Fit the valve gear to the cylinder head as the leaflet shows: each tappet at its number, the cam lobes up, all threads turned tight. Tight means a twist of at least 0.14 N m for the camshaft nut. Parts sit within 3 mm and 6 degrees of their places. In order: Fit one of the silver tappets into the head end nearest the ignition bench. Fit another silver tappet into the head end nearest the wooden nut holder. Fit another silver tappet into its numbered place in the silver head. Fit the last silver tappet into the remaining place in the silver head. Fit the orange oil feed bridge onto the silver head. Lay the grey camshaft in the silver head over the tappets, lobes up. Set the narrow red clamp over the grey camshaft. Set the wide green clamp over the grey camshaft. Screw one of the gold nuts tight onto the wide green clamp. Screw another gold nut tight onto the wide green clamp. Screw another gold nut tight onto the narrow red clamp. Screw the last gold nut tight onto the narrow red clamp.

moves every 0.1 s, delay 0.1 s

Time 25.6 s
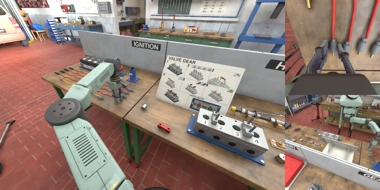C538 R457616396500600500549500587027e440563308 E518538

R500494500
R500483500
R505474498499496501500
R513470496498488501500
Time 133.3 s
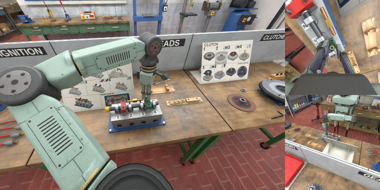C544 R504592352500600499519501598021e431540300 E490544

R499500500500439500500e499502500
R500500500500438500500e500498499
R500500500500439500500e499499499
R499500499500438500500e499501499
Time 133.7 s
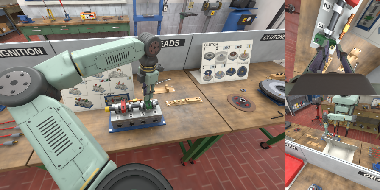C544 R504592352500600499427501568021e430540300 E490544

R499500499500438500500e499499498
R500500499500439500500e499502500
R501499500500438500500e500499500
R501500500500439500500e500502501
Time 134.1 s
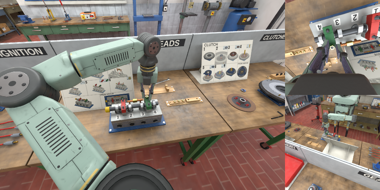C544 R504592351501600500400501497021e430540300 E490544

R500500500500438500500e500501500
R500500499500437500500e500500500
R500500499500438500500e500501501
R501500499500438500500e501498500
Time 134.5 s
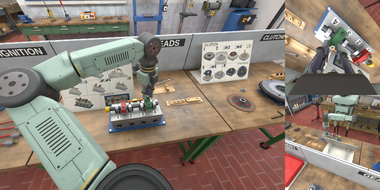C544 R504592351500600501449501414021e430541300 E490544

R501500500500438500500
R500499500500442500500e504484494
R500499500500462500500
hold
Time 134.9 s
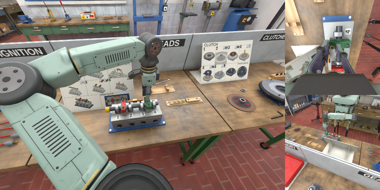C544 R504592351500600501522501403021e431536298 E490544

R500501501500498500500
hold
R500500500500501500479
R500500500500504500500e499505502
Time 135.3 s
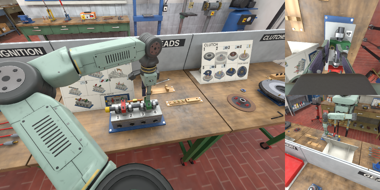C544 R504592351500600501524501403020e431536298 E490544

R500500500500511500500
R500500500500530500500
R500500500500549500500
R500500500500559500500e496526511
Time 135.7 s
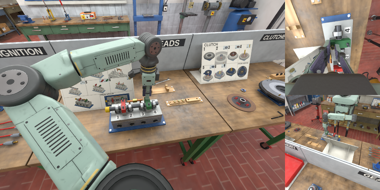C544 R504592351500600501494501400012e430539299 E490544

R500500500500560500500
R499500500500562500500
R499500501500561500500e500507503
R500500501500561500500e501503502
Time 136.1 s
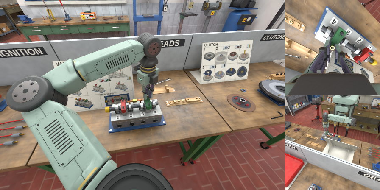C544 R504592351500600500419501441012e429549303 E490544

R500500501500560500500e501496499
R500500501500560500500
R500500501500562500500e501498500
R500500502500562500500e501500501
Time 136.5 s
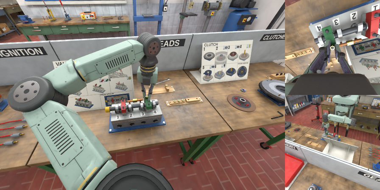C544 R504592351501600500403501525012e429550304 E490544

R500500502500561500500e501495499
R501500502500561500500e501501502
R501500501500562500500e501497500
R501500501500561500500e500501501
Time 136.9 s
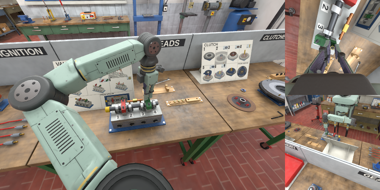C544 R504592351500600499468501595012e430549304 E490544

R501500501500562500500e501497500
R501500501500560499500e501500501
R502500501500560499500e501496499
R502500501500562500500e501502502
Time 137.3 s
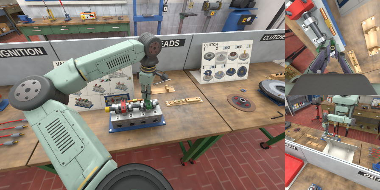C544 R504592352500600499543501590012e430549304 E490544

R502500500500562500500e501498500
R502500500500561500500e500500500
R502500500500561500500e499497498
R501500500500561500500
